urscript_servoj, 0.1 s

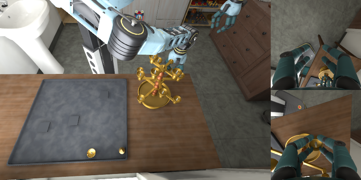R joints 72 3 -101 77 73 -75 53, 427 55 162, 2 -1 -100, 90 43 1, 7, tips 19 -12 130, 19 11 130, -19 16 130, -19 -15 130. L joints 99 64 -109 89 -86 79 -5, 502 380 299, 0 0 -100, 88 -47 0, 32, tips 19 24 131, 19 -24 131, -19 -24 131, -19 24 131. Torso joints 852. Base. Camera 527 -448 686, -29 44 -85, 79 61 5
servoj([1.2567, 0.0540, -1.7600, 1.3444, 1.2738, -1.3138, 0.9176]) # right
rq_move(240) # right
set_thumb([0.019, -0.012, 0.130]) # right
set_index([0.019, 0.011, 0.130]) # right
set_middle([-0.019, 0.016, 0.130]) # right
set_ring([-0.019, -0.015, 0.130]) # right
servoj([1.7310, 1.1246, -1.8978, 1.5503, -1.4966, 1.3848, -0.0796]) # left
rq_move(182) # left
set_thumb([0.019, 0.024, 0.131]) # left
set_index([0.019, -0.024, 0.131]) # left
set_middle([-0.019, -0.024, 0.131]) # left
set_ring([-0.019, 0.024, 0.131]) # left
set_torso([0.852])
set_base([0.000, 0.000, 0.0000])

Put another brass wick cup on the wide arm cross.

servoj([1.2579, 0.0536, -1.7591, 1.3443, 1.2747, -1.3153, 0.9174]) # right
rq_move(255) # right
set_thumb([0.018, -0.013, 0.129]) # right
set_index([0.019, 0.008, 0.128]) # right
set_middle([-0.019, 0.012, 0.128]) # right
set_ring([-0.019, -0.010, 0.128]) # right
set_index([0.019, -0.025, 0.131]) # left
set_ring([-0.019, 0.025, 0.131]) # left
set_base([0.000, 0.000, -0.0001])
